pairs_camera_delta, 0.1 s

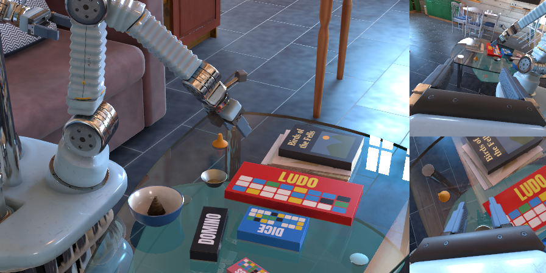R 87 -24 1799, 42 50 76, 71 34 -61, 46. L -420 -319 2030, 93 30 -21, -34 44 -83, 94. Camera 984, 0 -88 -48

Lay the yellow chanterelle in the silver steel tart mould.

R: position x=+8 y=-16 z=+38 rotation rx=+1.6 ry=+8.9 rz=+3.3 | L: position x=+0 y=+0 z=+0 rotation rx=+0.0 ry=+0.1 rz=+0.0
